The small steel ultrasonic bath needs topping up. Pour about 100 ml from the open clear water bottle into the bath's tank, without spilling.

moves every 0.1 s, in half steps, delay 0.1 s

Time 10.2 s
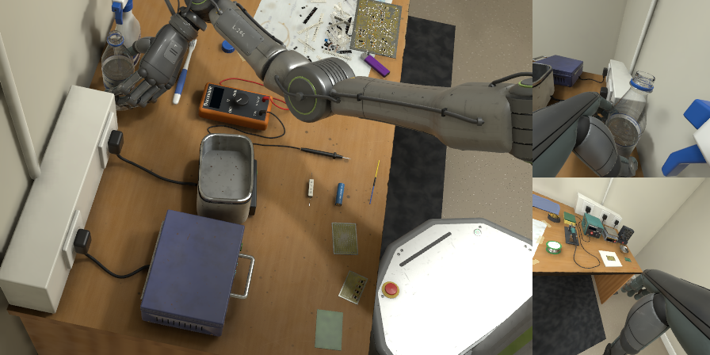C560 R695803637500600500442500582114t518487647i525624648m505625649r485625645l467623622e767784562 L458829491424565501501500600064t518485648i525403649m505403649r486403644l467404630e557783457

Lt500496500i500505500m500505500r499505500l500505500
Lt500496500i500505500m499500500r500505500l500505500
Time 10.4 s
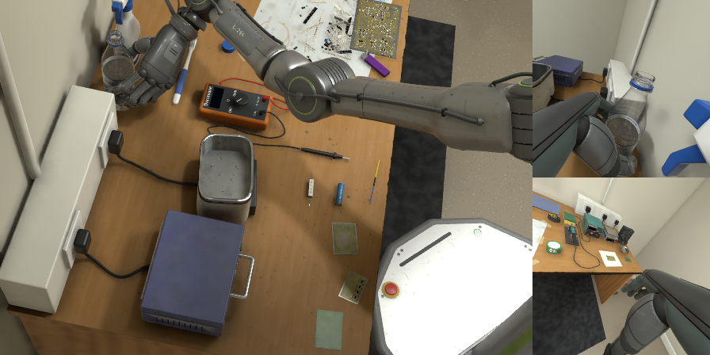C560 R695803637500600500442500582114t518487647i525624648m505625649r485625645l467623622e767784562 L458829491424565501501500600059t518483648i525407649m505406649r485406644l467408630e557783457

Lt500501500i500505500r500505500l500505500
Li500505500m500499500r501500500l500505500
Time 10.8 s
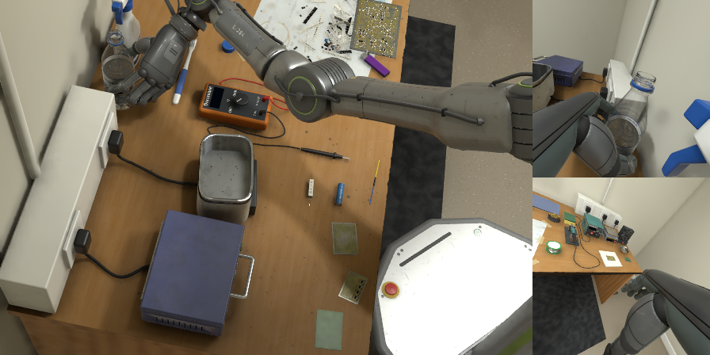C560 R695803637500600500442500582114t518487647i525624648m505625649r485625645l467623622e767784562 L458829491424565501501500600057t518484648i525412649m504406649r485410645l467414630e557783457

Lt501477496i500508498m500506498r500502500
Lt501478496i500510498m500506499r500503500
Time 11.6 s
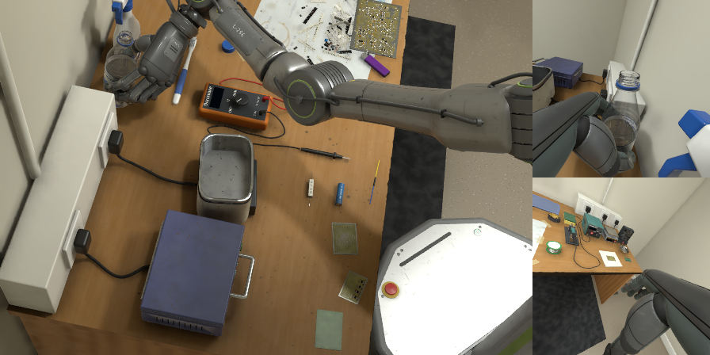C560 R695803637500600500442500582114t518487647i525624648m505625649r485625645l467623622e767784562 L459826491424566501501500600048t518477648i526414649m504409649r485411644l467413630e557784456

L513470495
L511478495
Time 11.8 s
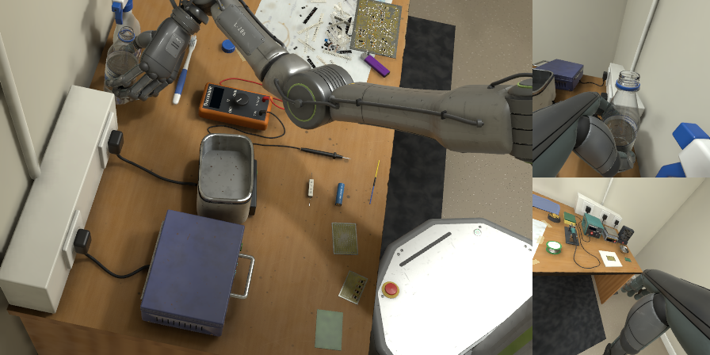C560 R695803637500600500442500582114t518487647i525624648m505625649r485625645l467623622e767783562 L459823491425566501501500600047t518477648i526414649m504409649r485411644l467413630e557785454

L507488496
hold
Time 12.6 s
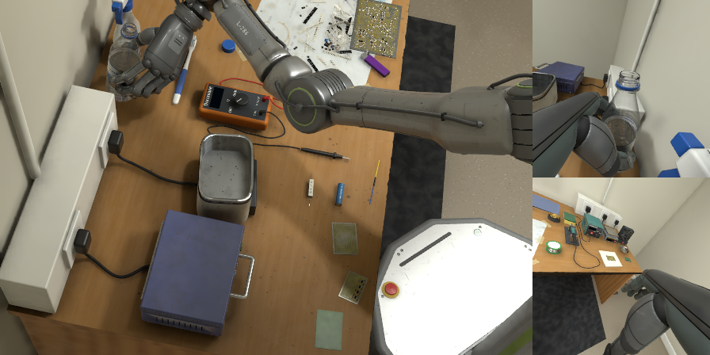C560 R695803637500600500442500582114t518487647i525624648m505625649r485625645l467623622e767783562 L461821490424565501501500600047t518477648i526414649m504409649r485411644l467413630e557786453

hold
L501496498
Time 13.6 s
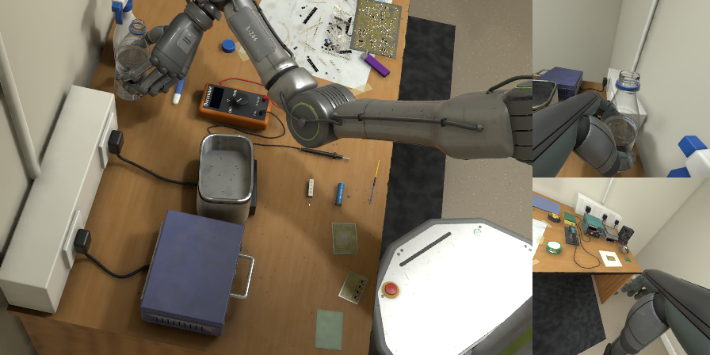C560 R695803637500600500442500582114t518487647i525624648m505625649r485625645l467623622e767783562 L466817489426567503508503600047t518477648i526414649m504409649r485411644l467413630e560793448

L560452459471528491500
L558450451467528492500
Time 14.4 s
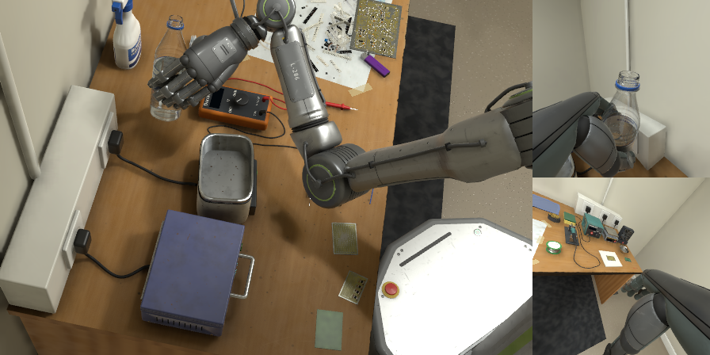C560 R695803637500600500442500582114t518487647i525624648m505625649r485625645l467623622e767784562 L486802471435576499541537583047t518477648i526414649m504409649r485411644l467413630e569809426

L535474407459520491500t500481496i498509498m502507498r501504500
L532478404459520491500
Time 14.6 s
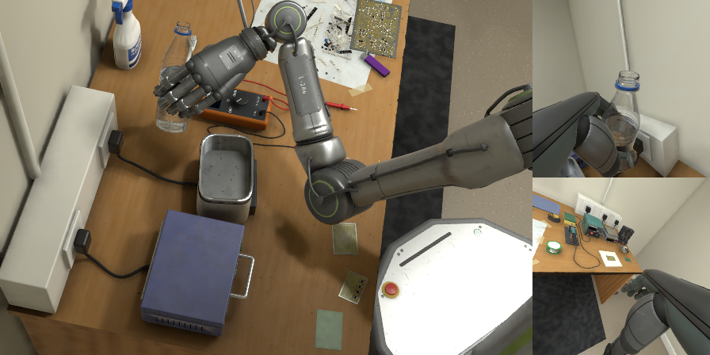C560 R695803637500600500442500582114t518487647i525624648m505625649r485625645l467623622e767784562 L489800463437577494548545575047t518477648i526414649m504409649r485411644l467413630e570811419

L529484400457518492500
L529490398456516490500
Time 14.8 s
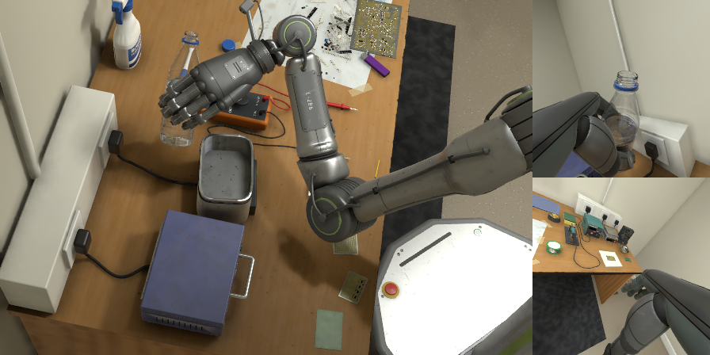C560 R695803637500600500442500582114t518487647i525624648m505625649r485625645l467623622e767784562 L492798455438578488554552566047t518477648i524414649m505410649r485412645l467413630e571813410

L528496396456514490500
L528502396458514488500
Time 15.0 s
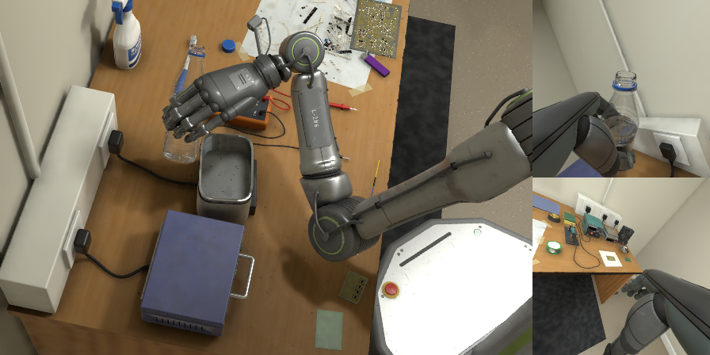C560 R695803637500600500442500582114t518487647i525624648m505625649r485625645l467623622e767784562 L495797446440578481559559555047t519477648i524414649m505410649r485412645l467413630e572814401

L527510399458512488500
L527516401458512488500
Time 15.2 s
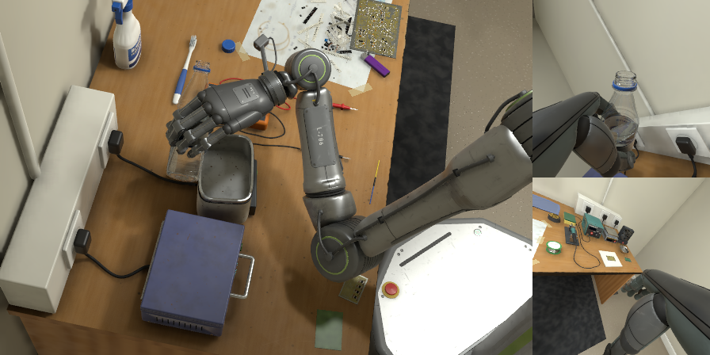C560 R695803637500600500442500582114t518487647i525624648m505625649r485625645l467623622e767784562 L498797436441577474563563545047t519477648i524414649m505410649r485412645l467413630e573814391

L526522405460510487500
L526528411462510487500
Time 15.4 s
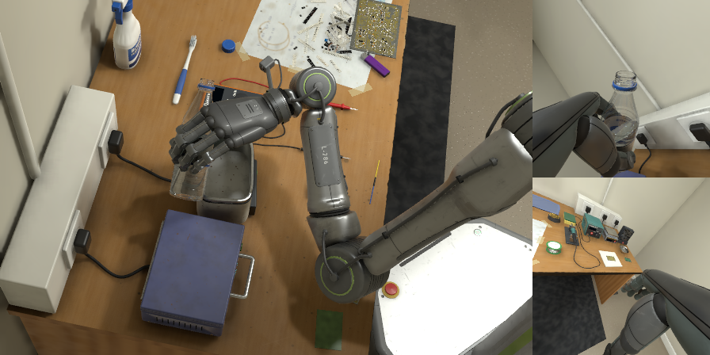C560 R695803637500600500442500582114t518487647i525624648m505625649r485625645l467623622e766784562 L500799427443575466567566534047t519477648i524414649m505410649r485412645l467413630e575813381

L526530420466510488500t498481496i500509499m500506499r501504499
L526536428469508489500
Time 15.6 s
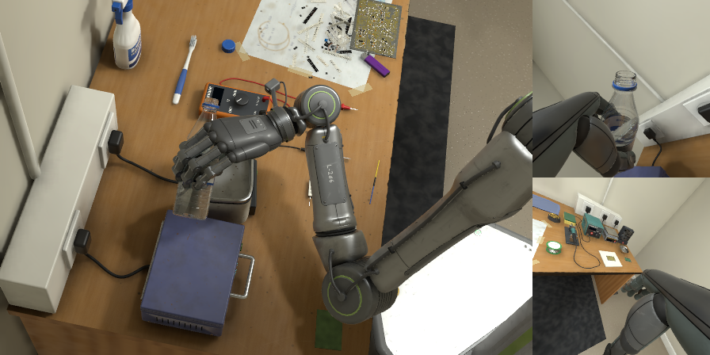C560 R695803637500600500442500582114t518487647i525624648m505625649r485625645l467623622e766784562 L502801419445573459571567524047t519477648i524414649m505410649r485412645l467413630e578812372

L526538438473508490500
L526540444477504491500
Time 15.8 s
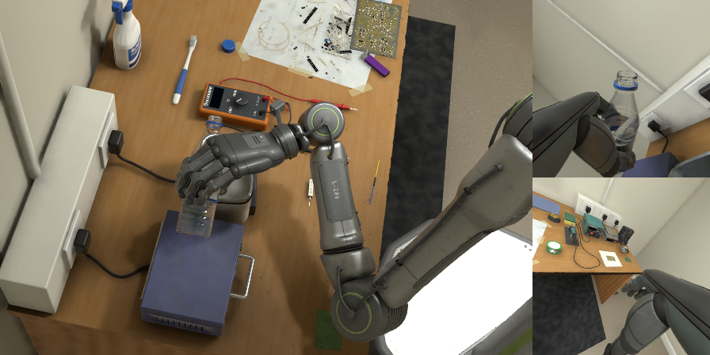C560 R695803637500600500442500582114t518487647i525624648m505625649r485625645l467623622e766784562 L504804412446571454574566515047t519477648i524414649m505410649r486413645l467413630e582811364

L523534457484504494500
L517526469491502496500
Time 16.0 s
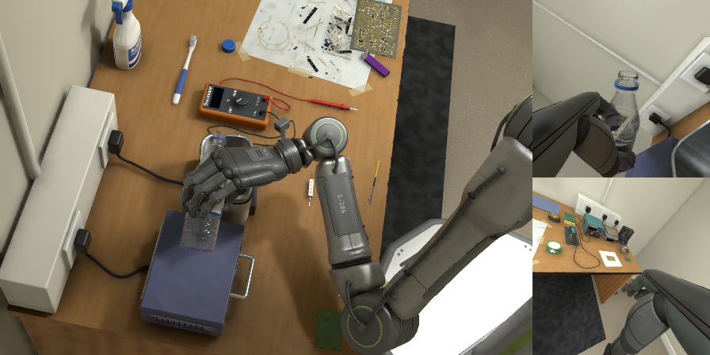C560 R695803637500600500442500582114t518487647i525624648m505625649r485625645l467623622e766784562 L507808407447568450576565508047t519477648i524415649m505410649r486413645l467413630e586811359

L512514481495500497500
hold
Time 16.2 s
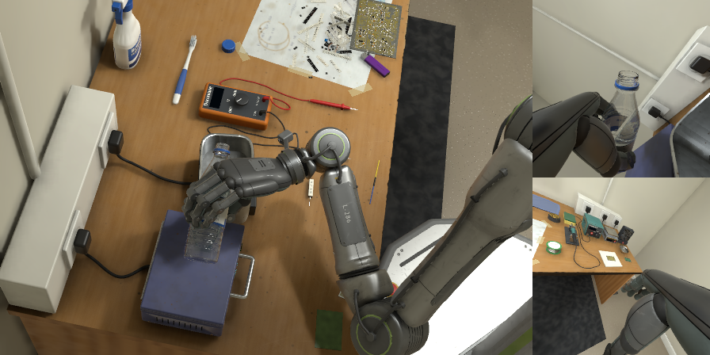C560 R695803637500600500442500582114t518487647i525624648m505625649r485625645l467623622e766784562 L508811404448567448577564505047t519477648i524415649m505410649r486413645l467413630e589811355

hold
hold
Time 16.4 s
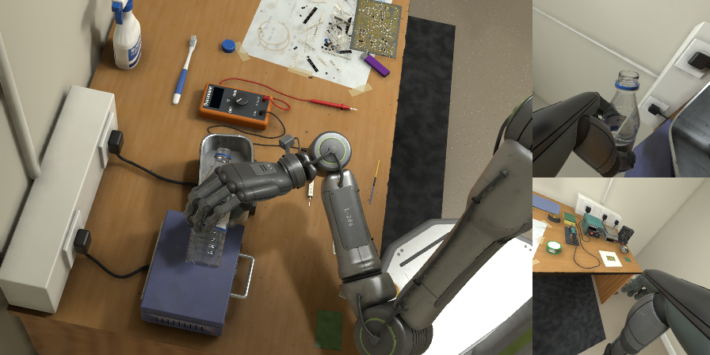C560 R695803637500600500442500582114t518487647i525624648m505625649r485625645l467623622e766784562 L509812403448567447577563505047t519477648i524415649m505410649r486413645l467413630e590811355

L502500501496500501500
L504504501494500501500
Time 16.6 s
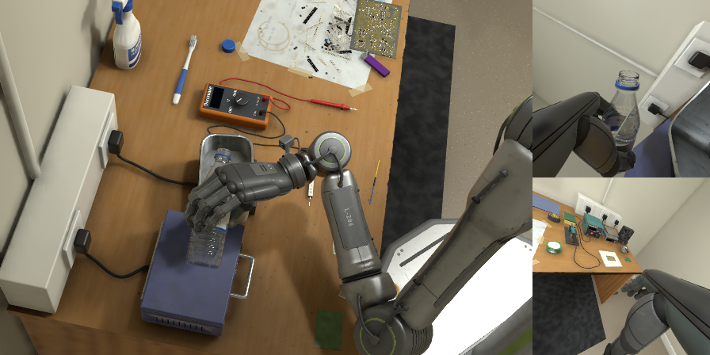C560 R695803637500600500442500582114t518487647i525624648m505625649r485625645l467623622e766784562 L509812403448567447577563505047t519477648i524415649m505410649r486413645l467413630e590811355

L504510501490500500500
L506514501488502501500
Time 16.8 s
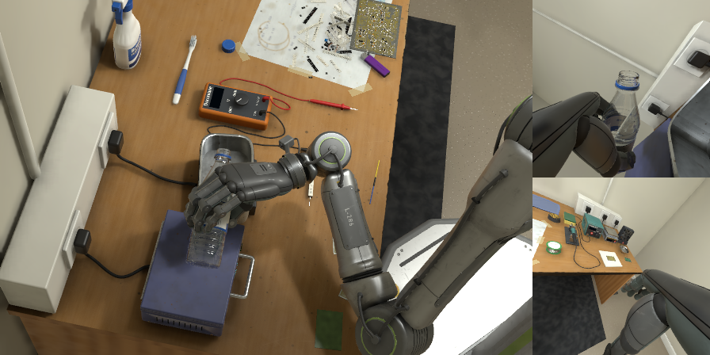C560 R695803637500600500442500582114t518487647i525624648m505625649r485625645l467623622e766784562 L509812403448566446577564504047t519477648i524415649m505410649r486413645l467413630e591812355

L506514501484502502500t501477496i500512498m500508499r499502500l500502500
L506514501484500502500l500504500
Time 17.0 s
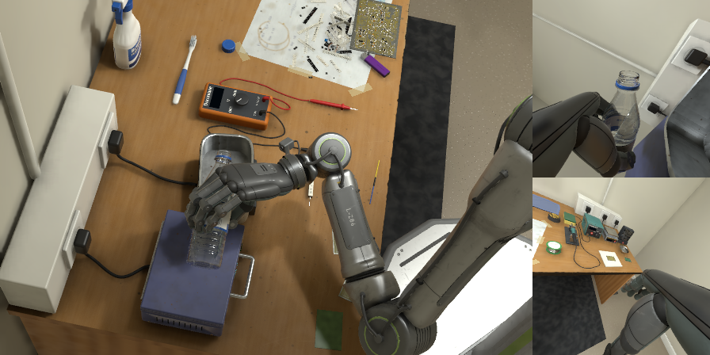C560 R695803637500600500442500582114t518487647i525624648m505625649r485625645l467623622e766784562 L509813403448564444577564502047t519477648i524415649m505410649r486413645l467413630e593814357

L504510501484500504500
L504506499486500503500t500476495i500512497m500508498r500503499l500503500
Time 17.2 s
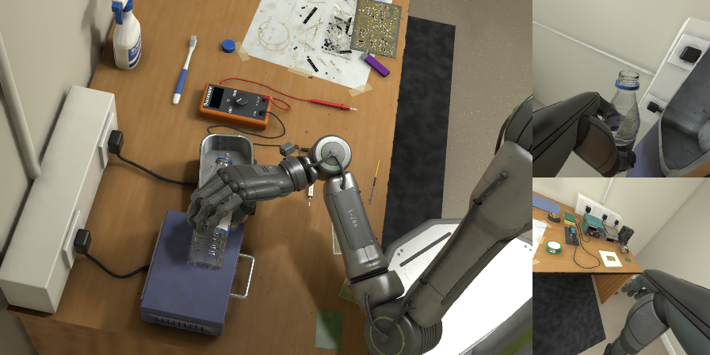C560 R695803637500600500442500582114t518487647i525624648m505625649r485625645l467623622e766784562 L510815403447561441577564498047t520477648i525415649m505411649r485413645l467415630e596815358

L502502500488500503500
L501498498490500502500
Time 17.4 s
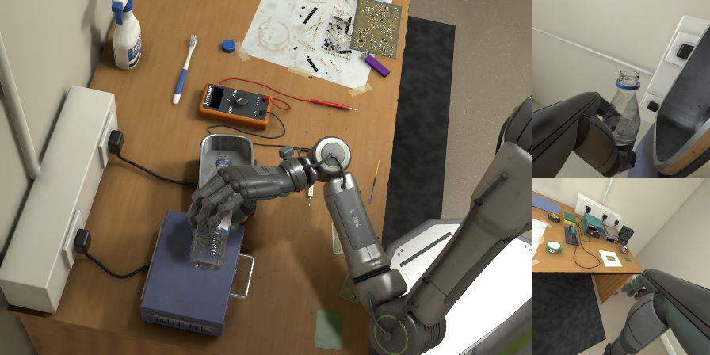C560 R695803637500600500442500582114t518487647i525624648m505625649r485625645l467623622e766784562 L510815403447557438576565495046t520477648i525415649m505411649r485413645l467417630e598817359

L502496500492500502500
L502494500494500501500
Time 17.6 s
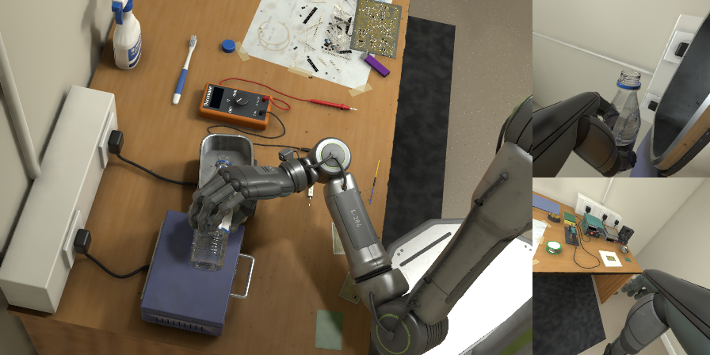C560 R695803637500600500442500582114t518487647i525624648m505625649r485625645l467623622e766784562 L510815403446555436575565493046t520477648i525416649m505411649r485414644l467417630e599817360

L502494500494500501500
hold
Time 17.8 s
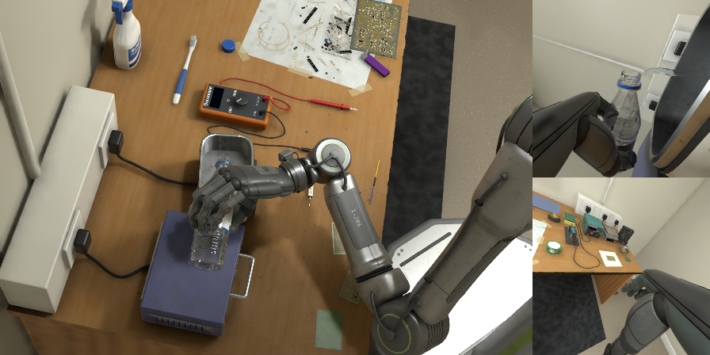C560 R695803637500600500442500582114t518487647i525624648m505625649r485625645l467623622e766784562 L510815403446553435575566492046t520477648i525416649m505411649r485414644l467417630e600818361

L501496498496500501500
hold
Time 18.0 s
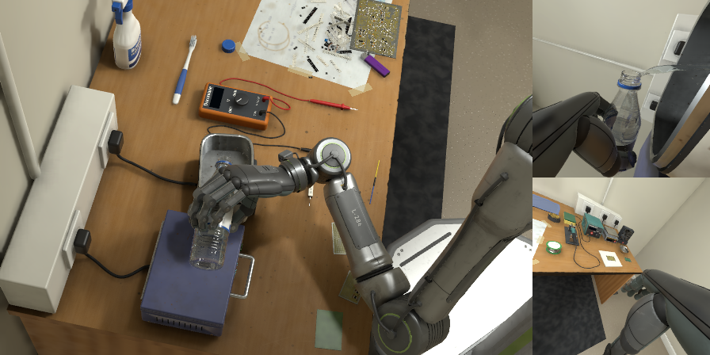C560 R695803637500600500442500582114t518487647i525624648m505625649r485625645l467623622e766784562 L510815403446552434575566491046t520477648i525416649m505411649r485414644l467417630e600818361

L501498498498500500500
L502498500
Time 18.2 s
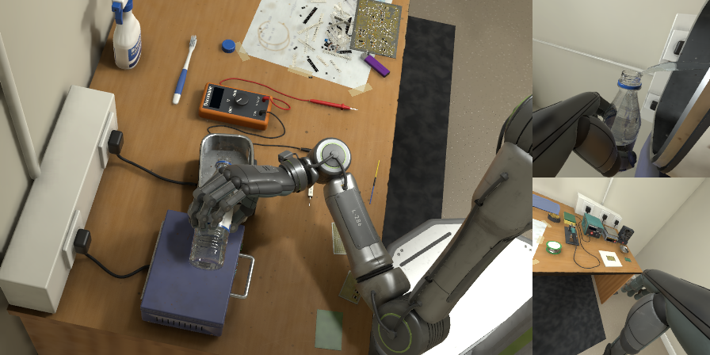C560 R695803637500600500442500582114t518487647i525624648m505625649r485625645l467623622e766784562 L510815403446551433575566490046t520477648i525416649m505411649r485414644l467417630e600818361

hold
hold
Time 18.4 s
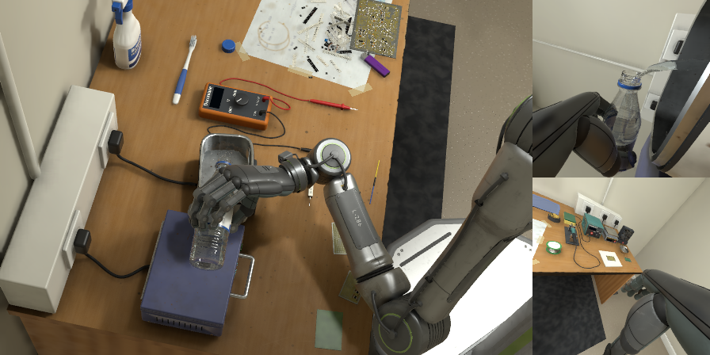C560 R695803637500600500442500582114t518487647i525624648m505625649r485625645l467623622e766784562 L510815403446551433575566490046t520477648i525416649m505411649r485414644l467417630e601818361

hold
hold
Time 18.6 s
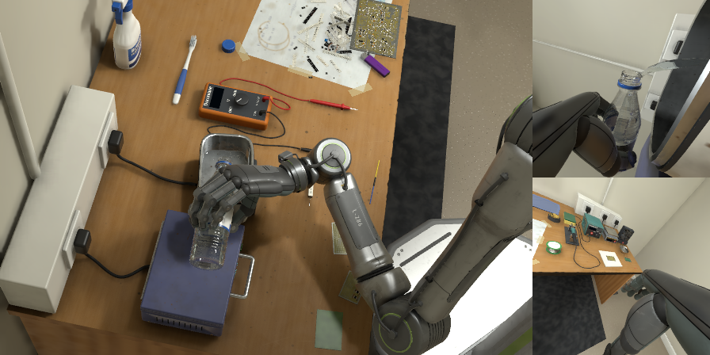C560 R695803637500600500442500582114t518487647i525624648m505625649r485625645l467623622e766784562 L510815403446551433575566490046t520477648i525416649m505411649r485414644l467417630e601818361

hold
hold
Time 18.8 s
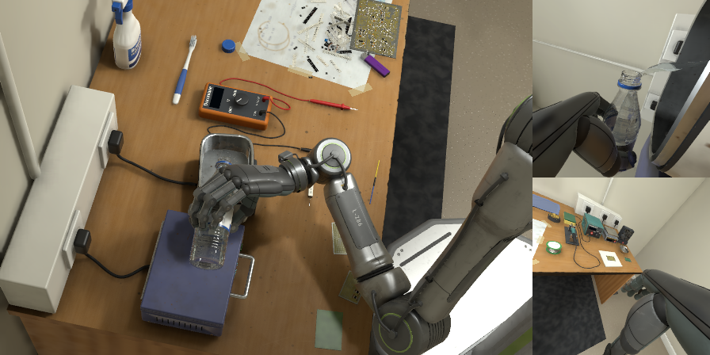C560 R695803637500600500442500582114t518487647i525624648m505625649r485625645l467623622e766784562 L510815403446551433575566490046t520477648i525416649m505411649r485414644l467417630e601818361

hold
hold
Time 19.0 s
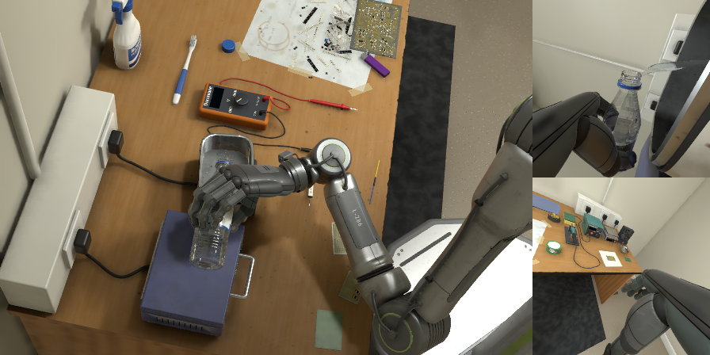C560 R695803637500600500442500582114t518487647i525624648m505625649r485625645l467623622e766784562 L510815403446551433575566490046t520477648i525416649m505411649r485414644l467417630e601818361

hold
hold
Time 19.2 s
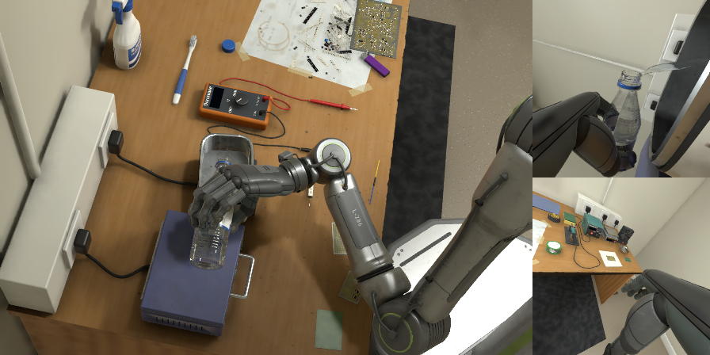C560 R695803637500600500442500582114t518487647i525624648m505625649r485625645l467623622e766784562 L510815403446551433575566490046t520477648i525416649m505411649r485414644l467417630e601818361

hold
hold
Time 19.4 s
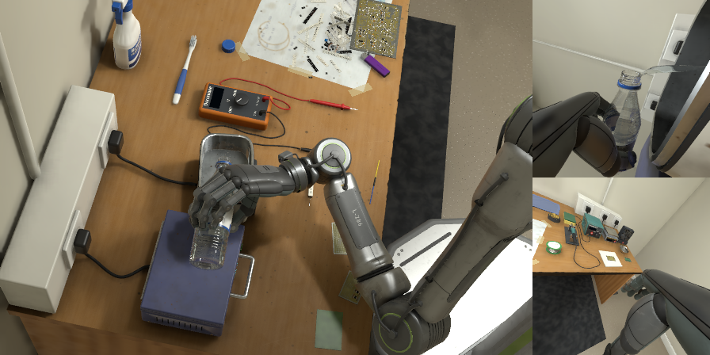C560 R695803637500600500442500582114t518487647i525624648m505625649r485625645l467623622e766784562 L510815403446551433575566490046t520477648i525416649m505411649r485414644l467417630e601818361

L500496498498500500500
hold
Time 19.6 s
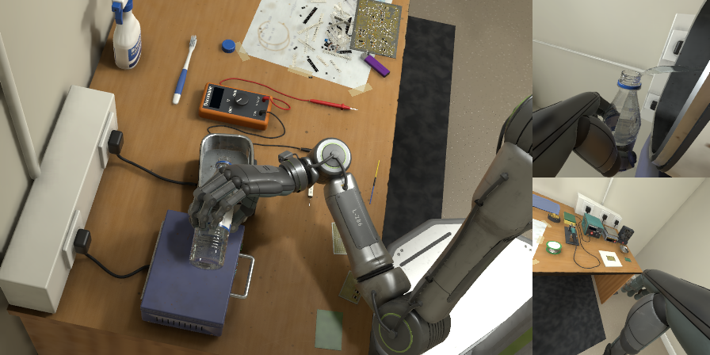C560 R695803637500600500442500582114t518487647i525624648m505625649r485625645l467623622e766784562 L510815403446551433575566490046t520477648i525416649m505411649r485414644l467417630e601818361

L500496500496500501500
hold
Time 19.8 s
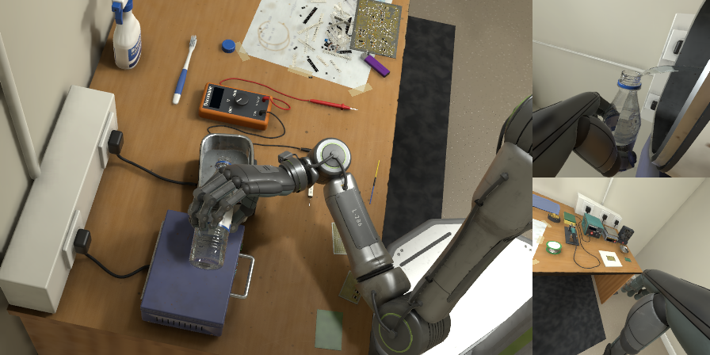C560 R695803637500600500442500582114t518487647i525624648m505625649r485625645l467623622e766784562 L510814403446550433574566489046t520477648i525416649m505411649r485414644l467417630e601818361

L502498500496500499500
hold
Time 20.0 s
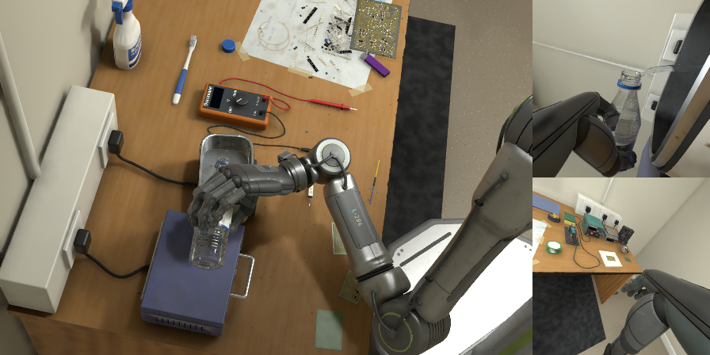C560 R695803637500600500442500582114t518487647i525624648m505625649r485625645l467623622e766784562 L510814403446549432574566488046t520477648i525416649m505411649r485414644l467417630e601818361

hold
L501498498498500500500
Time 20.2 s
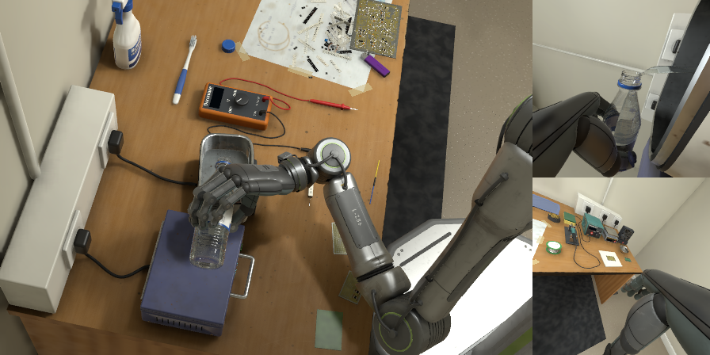C560 R695803637500600500442500582114t518487647i525624648m505625649r485625645l467623622e766784562 L510814403446549431575565488046t520477648i525416649m505411649r485414644l467417630e601818362

hold
L502496500
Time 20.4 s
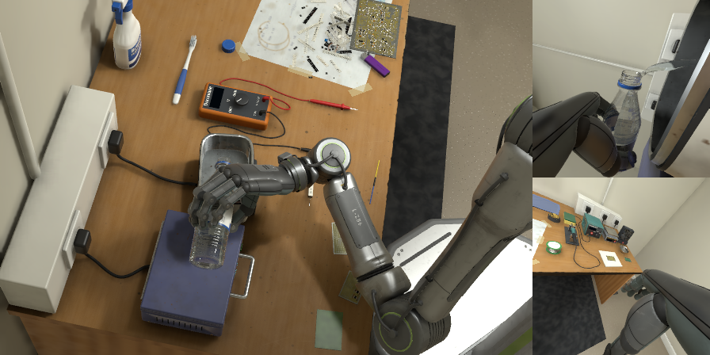C560 R695803637500600500442500582114t518487647i525624648m505625649r485625645l467623622e766784562 L510814403446548431575565487046t520477648i525416649m505411649r485414644l467417630e601818362

hold
hold
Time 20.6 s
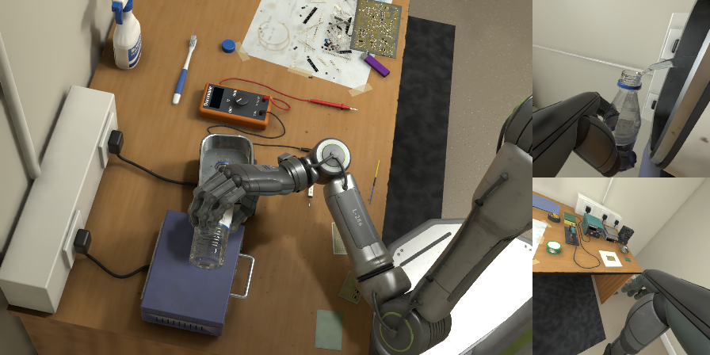C560 R695803637500600500442500582114t518487647i525624648m505625649r485625645l467623622e766784562 L510814403446548431574565487046t520477648i525416649m505411649r485414644l467417630e601819362

L501500498504500499500
L501502496510500500500
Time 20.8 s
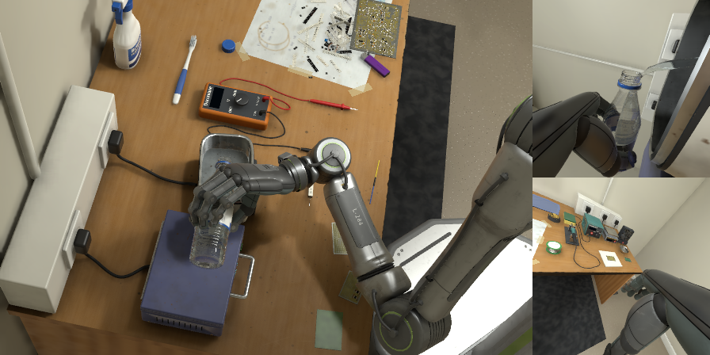C560 R695803637500600500442500582114t518487647i525624648m505625649r485625645l467623622e766784562 L510814403446548431574565487046t520477648i525416649m505411649r485414644l467417630e601819362

L501504496518500498500
L499502496524500496500
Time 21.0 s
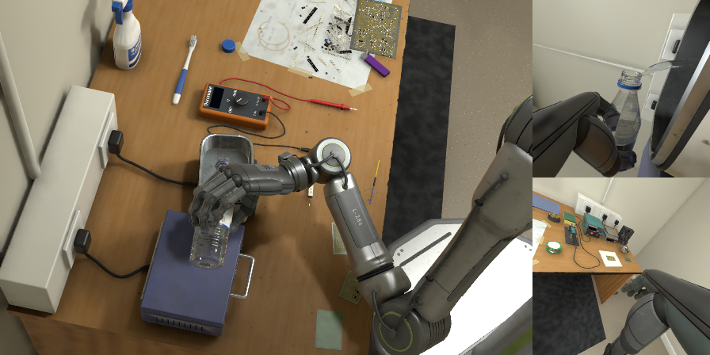C560 R695803637500600500442500582114t518487647i525624648m505625649r485625645l467623622e766784562 L510814403446549432575566488046t520477648i525416649m505411649r485414644l467417630e601818361

L500496498528500495500
L500488500529500493500
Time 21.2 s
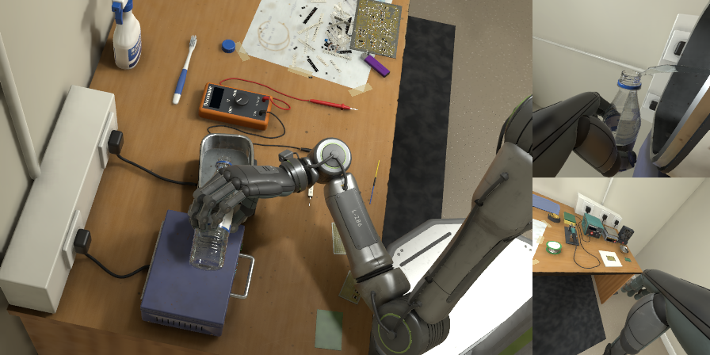C560 R695803637500600500442500582114t518487647i525624648m505625649r485625645l467623622e766784562 L510815403446555436575565493046t520477648i525416649m505411649r485414644l467417630e600817360

L502484501527500493500
L502482501523500494500
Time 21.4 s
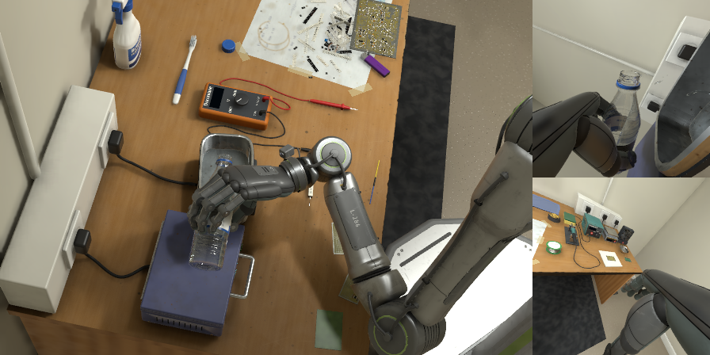C560 R695803637500600500442500582114t518487647i525624648m505625649r485625645l467623622e766784562 L510815403447561441576565498046t520477648i525416649m505411649r485414644l467417630e597816358

L502486500516500498500
hold
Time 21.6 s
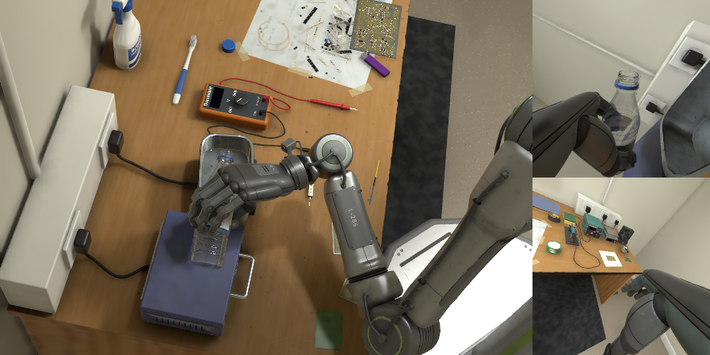C560 R695803637500600500442500582114t518487647i525624648m505625649r485625645l467623622e766784562 L510814403448566446578563503046t520477648i525416649m505411649r485414644l467417630e594814356

hold
hold
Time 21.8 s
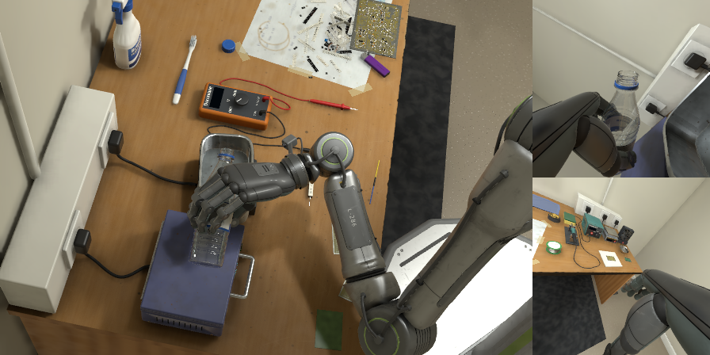C560 R695803637500600500442500582114t518487647i525624648m505625649r485625645l467623622e766784562 L510813403448568448578563506046t520477648i525416649m505411649r485414644l467417630e592813355

hold
hold
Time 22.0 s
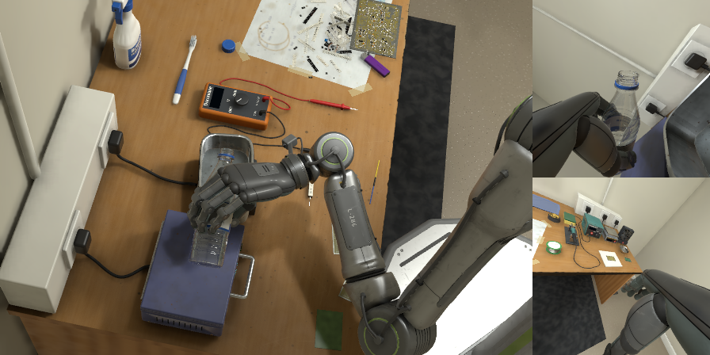C560 R695803637500600500442500582114t518487647i525624648m505625649r485625645l467623622e766784562 L510813403448568448578563506046t520477648i525416649m505411649r485414644l467417630e592813355

L500500500
hold
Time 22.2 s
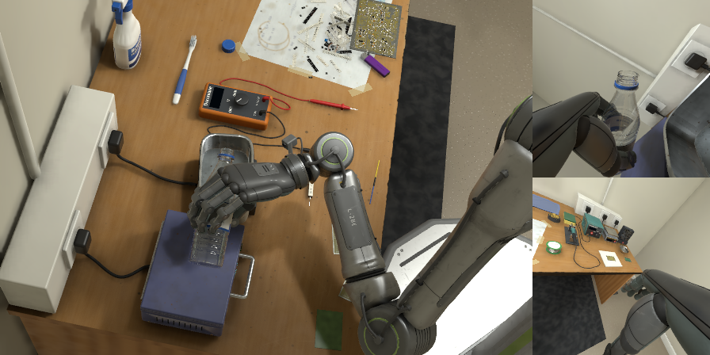C560 R695803637500600500442500582114t518487647i525624648m505625649r485625645l467623622e766784562 L510813403449568448578563506046t520477648i525416649m505411649r485414644l467417630e592813355

hold
hold
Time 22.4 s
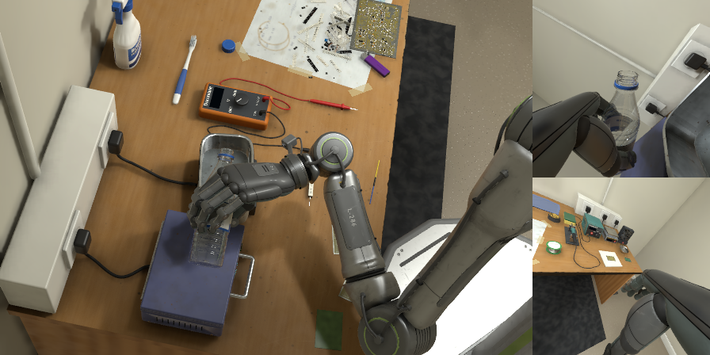C560 R695803637500600500442500582114t518487647i525624648m505625649r485625645l467623622e766784562 L510813404449568448578563506046t520477648i525416649m505411649r485414644l467417630e592813356

hold
hold
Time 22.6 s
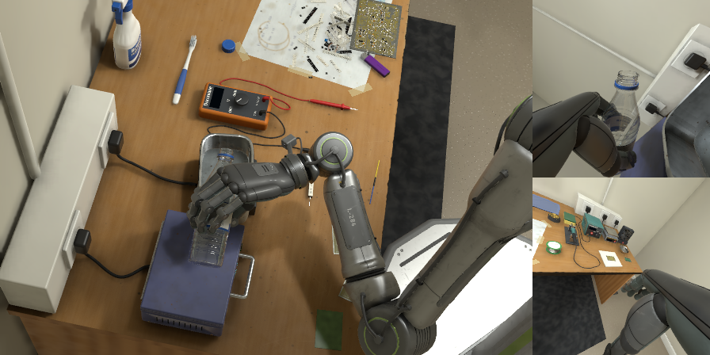C560 R695803637500600500442500582114t518487647i525624648m505625649r485625645l467623622e766784562 L510813404449568448578563506046t520477648i525416649m505411649r485414644l467417630e592813356

hold
hold
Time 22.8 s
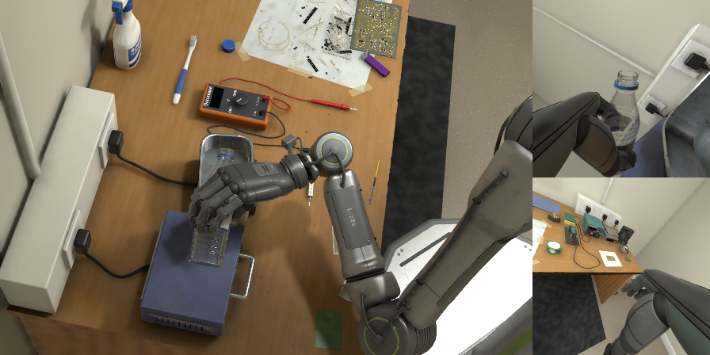C560 R695803637500600500442500582114t518487647i525624648m505625649r485625645l467623622e766784562 L510813404448568448578563506046t520477648i525416649m505411649r485414644l467417630e592813356

hold
hold
